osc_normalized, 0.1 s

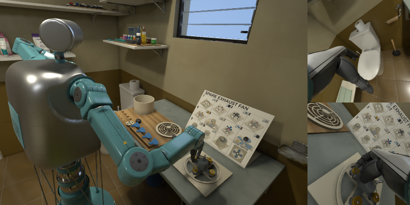R 417 -537 45, -1 0 -100, 100 3 -1, 17, tips 14 31 124, 23 63 125, 6 62 124. L 365 446 157, 0 0 -100, -91 -42 0, 96, tips 15 12 123, 21 -106 124, 4 -106 125. Base. Camera -194 -767 627, 69 59 -42, 66 -75 4

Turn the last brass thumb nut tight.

[0.001, 0.002, -0.001, -0.002, 0.005, -0.293, 0.96, 0.000, 0.000, 0.000, 0.000, 0.000, 0.000, 0.000, 0.000, 0.000, 0.000, 0.000, 0.000, 0.000, 0.000, 0.000, -1.00, 0.000, 0.000, 0.000, 0.000, 0.000, 0.000, 0.000, 0.000, 0.000, 0.000, 0.000, 0.000]
